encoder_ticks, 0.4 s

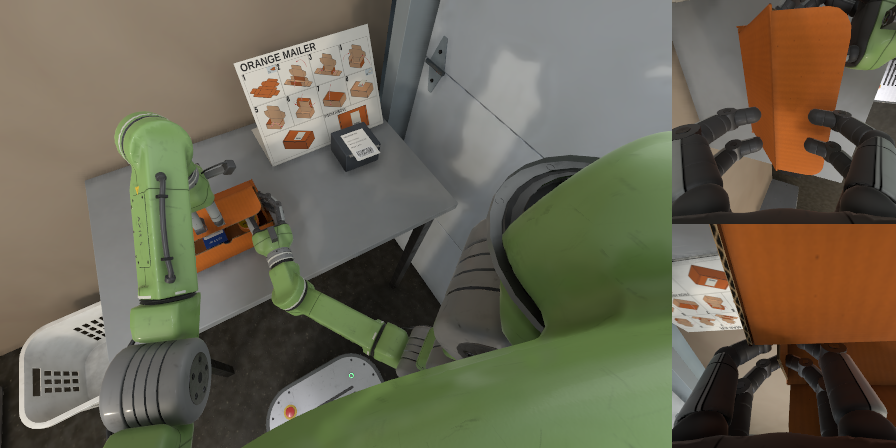R joints -32 -10 2 90 -98 -46 37, 567 -67 922, 99 -8 12, 7 99 8, 0, tips 18 -8 145, 18 4 146, -18 6 146, -18 -6 146. L joints -21 -11 85 45 41 -131 66, 546 45 1004, 28 1 -96, -96 1 -28, 46, tips 18 31 131, 18 -31 131, -18 -31 131, -18 31 131. Torso joints 721. Base. Camera 91 -32 1551, 45 -24 -86, -47 -88 0
1680,1933,2076,3074,928,1527,2469,0,18,-8,145,18,4,146,-18,6,146,-18,-6,146,1805,1923,3012,2564,2517,557,2803,46,18,31,131,18,-31,131,-18,-31,131,-18,31,131,721,0,0,2048

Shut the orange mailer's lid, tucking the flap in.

1681,1932,2077,3075,930,1528,2469,0,19,19,128,18,-29,123,-18,-33,118,-18,25,126,1805,1920,2972,2577,2490,608,2776,46,18,31,131,18,-31,131,-18,-32,131,-18,31,131,720,0,0,2048
